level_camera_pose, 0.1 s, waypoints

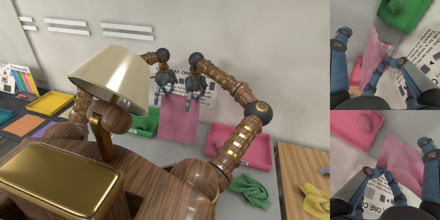R 187 666 1032, 9 97 23, -87 -4 50, 1, tips 0 -10 180, 115 0 177, 1 11 180, -115 0 177. L 8 665 1098, 8 97 23, -80 -7 60, 2, tips 0 10 180, 116 0 177, -1 -11 180, -116 0 177. Base. Camera 1908, 0 60 80, 100 1 0
R547667508509597523413496550001t500500500i500500500m500500500r500500500 L502666524508597523420493560002t500500500i500500500m500500500r500500500 B500500500

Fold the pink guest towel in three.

R548668511508597522414496550000t500518489m499475484 L503668527508597522420493560000t500481489m501524484
